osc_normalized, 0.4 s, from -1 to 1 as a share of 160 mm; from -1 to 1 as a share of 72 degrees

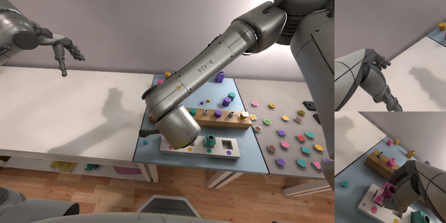R 398 9 88, 0 0 -100, 100 -1 0, 31, tips 15 26 134, 26 73 135, 6 73 135, -11 47 61. L 608 441 235, 0 0 -100, -100 0 0, 104, tips 9 10 133, 25 -112 135, 6 -113 135, -11 -113 131. Base. Camera 132 8 539, 64 5 -77, 7 -100 0

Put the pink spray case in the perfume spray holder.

[0.004, 0.005, -0.027, 0.000, 0.000, 0.000, 0.69, 0.000, 0.000, 0.000, 0.000, -0.007, -0.004, 0.000, 0.000, 0.000, 0.000, 0.000, 0.000, 0.000, 0.000, 0.000, 0.000, 0.000, 0.000, -1.00, 0.000, 0.000, 0.000, 0.000, 0.000, 0.000, 0.000, 0.000, 0.000, 0.000, 0.000, 0.000, 0.000, 0.000, 0.000]
